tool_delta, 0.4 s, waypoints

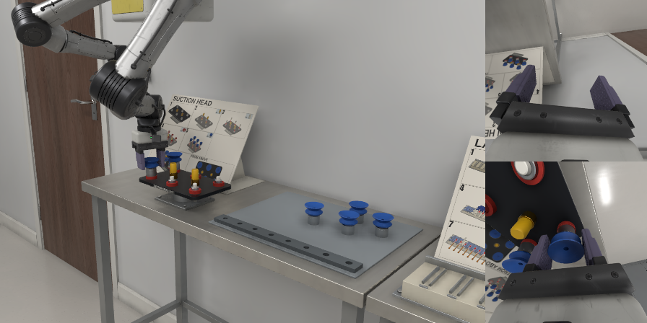R -274 388 1399, 0 100 0, -85 0 -53, 51. L -437 258 1745, 0 100 0, -50 0 86, 94. Base. Camera 489, 0 26 97, 100 -1 0

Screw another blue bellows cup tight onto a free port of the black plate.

R499499498500500525490 L500500500 B500500500
